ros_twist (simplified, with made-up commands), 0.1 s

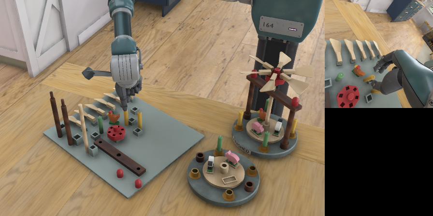R 446 -368 99, 0 0 -100, -90 -44 0, 26, tips 15 27 125, 23 67 126, 6 67 126, -10 40 66, -21 39 60. Base. Camera 1322 143 869, -72 -32 -62, -40 92 0

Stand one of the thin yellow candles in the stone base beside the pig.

twist: {linear: {x: -0.001, y: 0.007, z: -0.107}, angular: {x: 0.00, y: 0.00, z: 0.00}}
gripper: {position: 0.025}
thumb: {thumb_x: 0.000, thumb_y: 0.000, thumb_z: 0.000}
index: {index_x: 0.000, index_y: 0.000, index_z: 0.000}
middle: {middle_x: 0.000, middle_y: 0.000, middle_z: 0.000}
ring: {ring_x: 0.000, ring_y: 0.000, ring_z: 0.000}
little: {little_x: 0.000, little_y: 0.000, little_z: 0.000}
cmd_vel: {linear: {x: 0.000, y: 0.000}, angular: {z: 0.00}}
